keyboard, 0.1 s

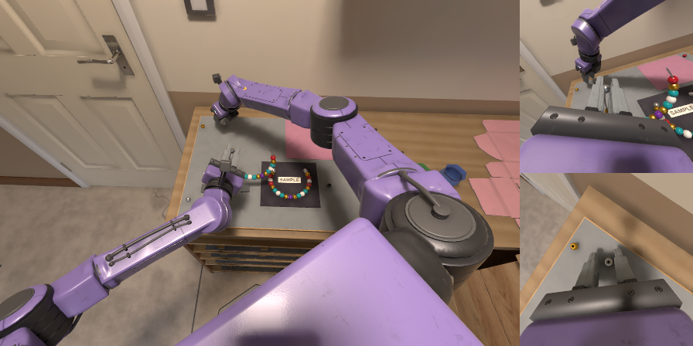R -146 655 654, -34 87 36, 73 0 68, 30. L -77 537 405, 15 15 98, 89 41 -20, 13. Base. Head -32 58. Camera 1504, 0 85 53, 100 0 0

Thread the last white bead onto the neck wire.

R> f6 L> x13
